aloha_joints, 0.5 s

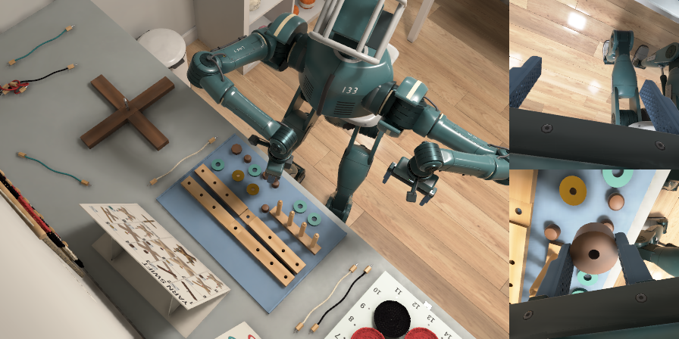R joints 109 17 -103 108 -77 82 -22, 376 -22 926, 4 -7 -100, -94 -35 -1, 46. L joints 125 91 -90 135 -63 114 -130, 248 343 1030, -1 0 -100, 0 -100 0, 110. Torso joints 323. Base. Camera 1018 303 2370, -38 -23 -89, -57 82 3
[2.188, 1.584, -1.579, 2.359, -1.105, 1.995, -2.263, 1.00, 1.896, 0.295, -1.791, 1.891, -1.350, 1.433, -0.387, 0.42, 0.323, 0.000, 0.000, 0.000]

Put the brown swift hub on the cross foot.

[2.188, 1.583, -1.578, 2.359, -1.104, 1.996, -2.262, 1.00, 1.958, 0.709, -1.848, 2.071, -1.377, 1.483, -0.618, 0.33, 0.323, 0.000, 0.000, 0.000]
